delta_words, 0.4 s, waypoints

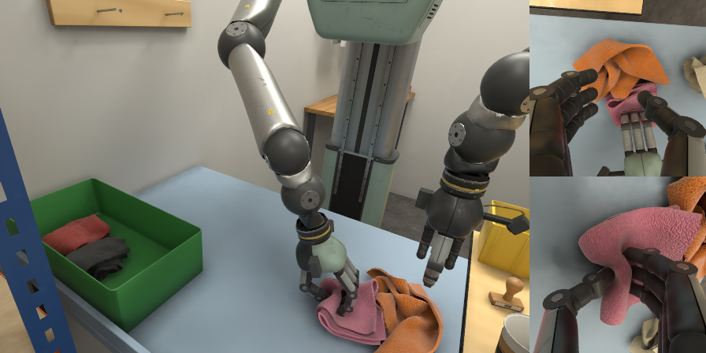R 159 482 455, 34 93 -11, 89 -36 -28, 13, tips 0 -12 141, 23 16 145, 0 18 146, -23 15 145. L 306 363 425, 0 100 0, -55 0 -83, 46, tips 0 32 145, 23 -31 147, 0 -31 147, -23 -31 147. Base. Camera 506, 2 44 90, 100 -5 0

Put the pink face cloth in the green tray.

R right 5 down 1 near 1 tipnear 1 tipright 5 close 12t500507498i500494499m500493498r500494499 L right 0 open 1t500500500i500500500m500500500r500500500 B500500500
